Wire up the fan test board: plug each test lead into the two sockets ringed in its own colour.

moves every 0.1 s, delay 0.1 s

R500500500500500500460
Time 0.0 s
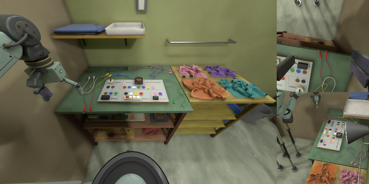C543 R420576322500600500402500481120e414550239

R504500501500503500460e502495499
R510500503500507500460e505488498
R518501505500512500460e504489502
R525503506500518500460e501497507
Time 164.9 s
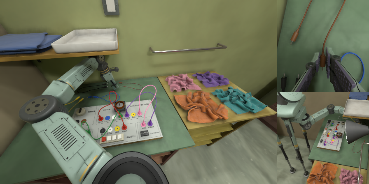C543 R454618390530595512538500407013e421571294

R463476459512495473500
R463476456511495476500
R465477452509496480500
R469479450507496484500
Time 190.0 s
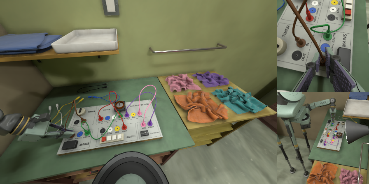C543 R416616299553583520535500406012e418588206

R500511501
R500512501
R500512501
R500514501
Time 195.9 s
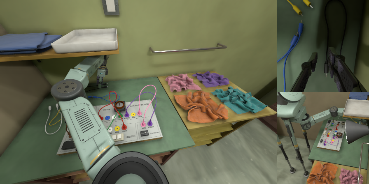C543 R425618396471595488464501593026e438565313

R505505506
hold
R500500500501501500500
R499499500
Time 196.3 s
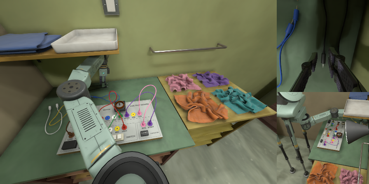C543 R428619399478597490464501593026e439567315

hold
hold
R499504501501502497494
R498507501503503493500
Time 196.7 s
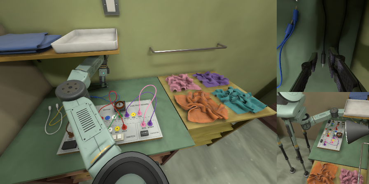C543 R428619399478597491464500593026e438567314

R497512500504503489500
R497513500505503486500
R497512500504502488500
R498509500503500491500
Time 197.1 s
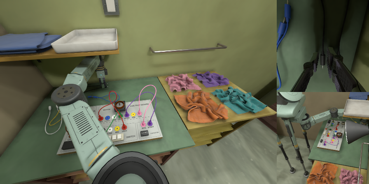C543 R427623399491600497468500595020e435571311

R500504500502500495500
hold
R500500500
hold
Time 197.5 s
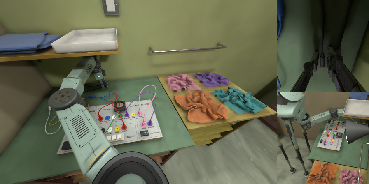C543 R427626399500600500469500595020e433573309

hold
hold
R500500500500500500491
hold
hold
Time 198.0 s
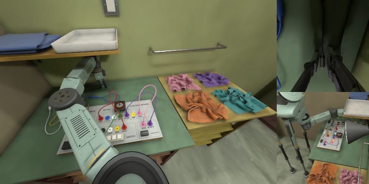C543 R427626399500600500469500595016e433573309

R500501500
R500500500
hold
R500496497499500501500
R501490493499500504500
R501487490498505507500
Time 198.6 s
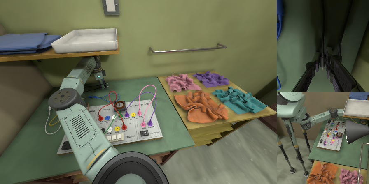C543 R427625398499600499469500595013e432572309

R502490489498513509500
R502493489498522510500
R502495489499528511500
R501494488500531513500
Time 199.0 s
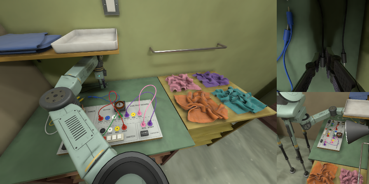C543 R428621395487599499486500599013e430569305

R500493485501533514500
R498492482503534514500
R496491481505534513500
R493491480507535513500
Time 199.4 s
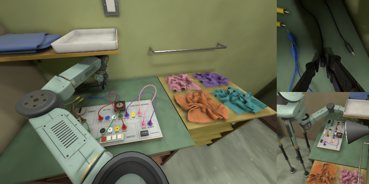C543 R428618389470595510532500595013e423564295

R491490479508534512500
R489490477509534510500
R487489476510535508500
R485489475510534506500
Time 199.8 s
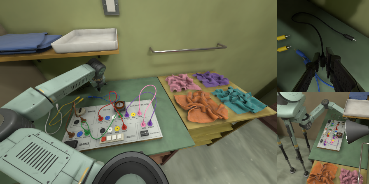C543 R424614380465586538573500568013e413561272

R482489473510535505500
R481488473511535504500
R481488474511534502500
R481488473511534500500e503546449
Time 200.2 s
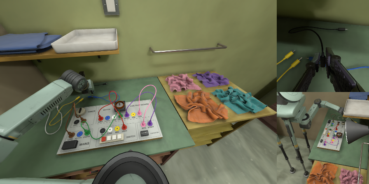C543 R417609367488575565598500518013e409574236

R481488473510534499500
R481489472510535498500
R482490471509536497500
R485491469509537496500
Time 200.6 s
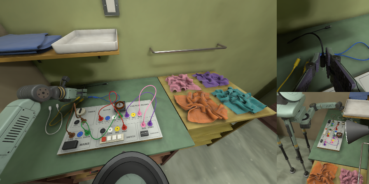C543 R410605357518566573597500477013e411589226

R490492466508537495500
R495494461508537493500
R499496455507537492500
R504500449505535493500
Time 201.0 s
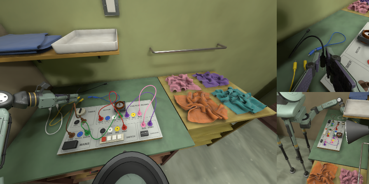C543 R404601340562552559569500427013e411600233

R514506448502527496500
R522514454500518498500e505512483
R524523467499510499500e507509474
R518526483e506508481
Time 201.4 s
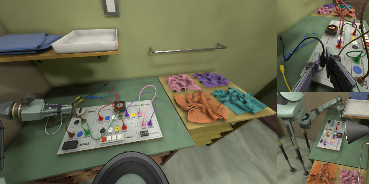C543 R409603322579547539543502410013e412603230

R510523493e505508490
R504518498499502500500
R501509499
R500503500
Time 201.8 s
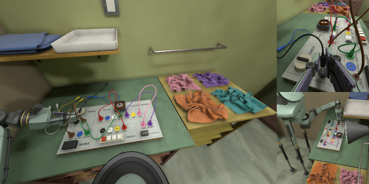C543 R414612318581546535540501408013e414607224

hold
hold
hold
R500503500
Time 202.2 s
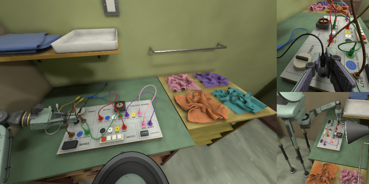C543 R414612318581547535539500408013e414607225

R500505499
R500506499
R500505500
R500504500
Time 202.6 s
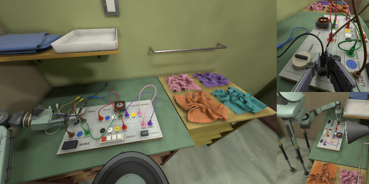C543 R414614318581547535539500408013e415608224

R500502500499500501500
R499501500498500504500
R499500500496500507500
R498499500495499510500
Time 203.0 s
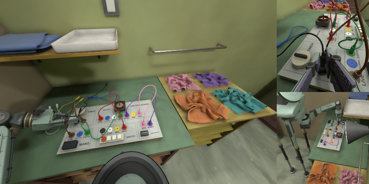C543 R414615318580549534539500408013e414607224

R498499499494500513500
R497499499494500515500
R498499499494500515500
R498500499494500514500
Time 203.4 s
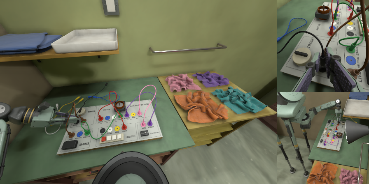C543 R413614318570564530539500408013e413600224

R498500499494500514500
R498500499495500512500
R498500499496500509500
R499500500497500505500
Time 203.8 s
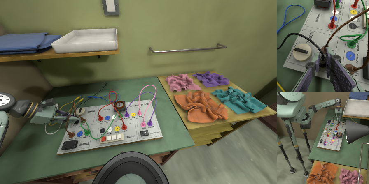C543 R413614317555580524539500408013e412591223

hold
hold
hold
hold
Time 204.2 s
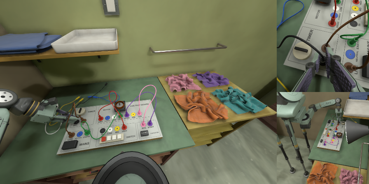C543 R412614317553582522539499408013e411590223

R500501500501500499494
R499501499502500497494
R498502499503500496494
R499504499
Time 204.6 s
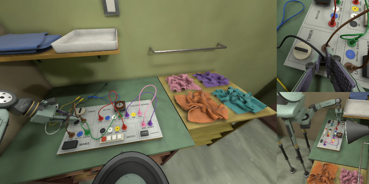C543 R412614317554581523539500408013e412591223

R500506500
R500508500
R500508500
R500510500
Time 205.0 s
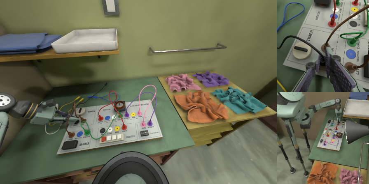C543 R412615317556579525539501408012e412593223

R500511500
R500513500
R500512500
R500514500
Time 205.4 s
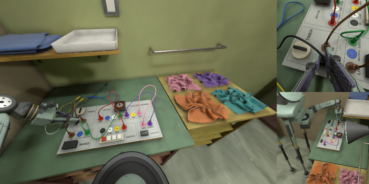C543 R412617317556579525539501408012e412594222

R500515500
R500516500
R500516500
R499501501500500500500
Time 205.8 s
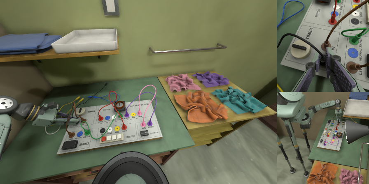C543 R412618317556579526540501408012e412595222

R500501501499500500500
hold
R500501500
hold
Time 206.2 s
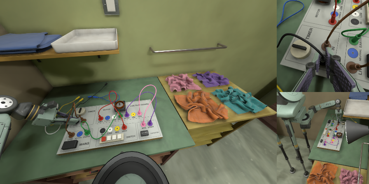C543 R412618317557579525539501408012e412595222

hold
R500500500499500501514
R500499500
hold
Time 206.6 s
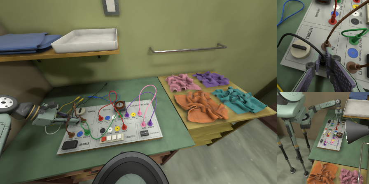C543 R412618317556579524540500408014e412595222

R500497500
R496493498
R490487496
R483478494499500500500e497473501
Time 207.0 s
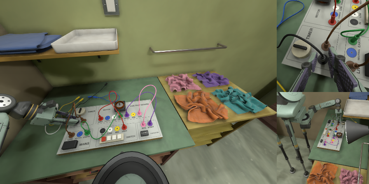C543 R410615316556579524540500408026e412593223

R477471493499498500500e497465501
R468467499500490500500e498468501
R461471508500481500500
R463485519500471500500
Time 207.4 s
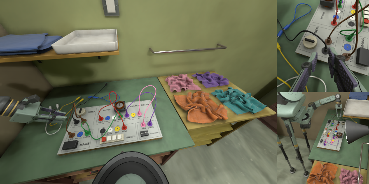C543 R400604315554579529548500412026e411583223

R470498527500465500500
R477506531500462500500e503505490
R482508534500461501500e503505490
R489509535500462501500e503497491
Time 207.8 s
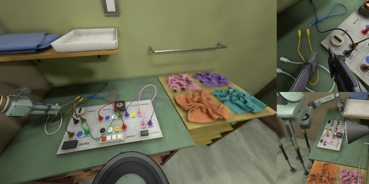C543 R388602326534580550583499445026e411579222

R494508536501462501500e502489494
R498511537500461500500
R500512539500461500500
R502514539499462500500
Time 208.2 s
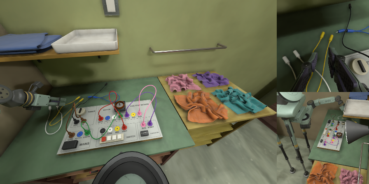C543 R385607341503580559600499496026e412576220

R504513539498462500500
R506512540496462499500
R509511541495463498500
R512511541493464495500
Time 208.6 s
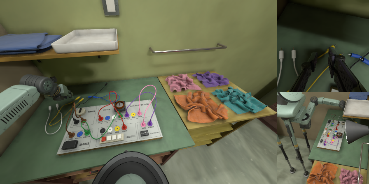C543 R386612359472584546585499553026e411558241

R516510541491464493500
R519509539491464490500
R520508536492465489500
R519508532492466486500
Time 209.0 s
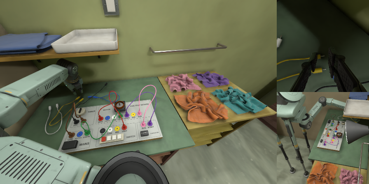C543 R393616375467592519548499588026e416555273

R520509530493467483500
R519509526495468482500
R518508523498468482500
R519505522500467482500
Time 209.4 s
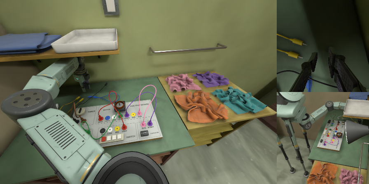C543 R401619386488599500502500600026e425562297

R520504521502466484500
R522501519504465487500
R523500517505464490500
R524499516505464491500
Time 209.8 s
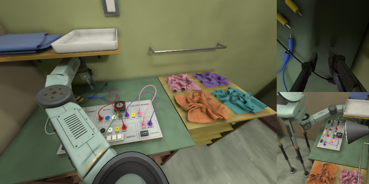C543 R409620394506600503460500591026e430566305

R525500516505464493500
R526500516505464495500
R528499516505465496500
R525499514504470497500
